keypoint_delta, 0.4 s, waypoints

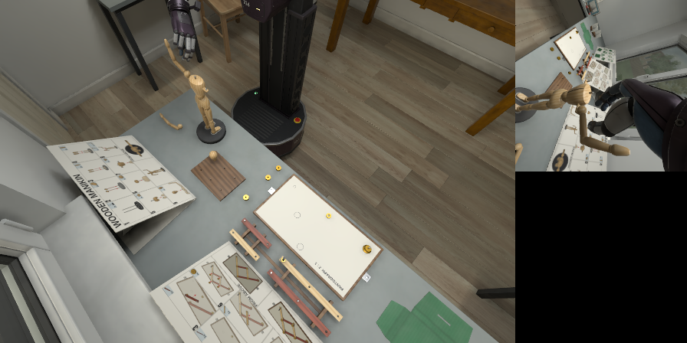R -248 551 709, -34 85 -40, 55 -17 -82, 28, tips 13 19 105, 20 59 106, 5 59 105, -8 34 55, -18 32 50. Base. Camera 1606, -2 89 46, 100 2 0

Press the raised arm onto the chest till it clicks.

R491490472529519541506519530t500499500i500500500m500500500r500500500l500500500 B500500500
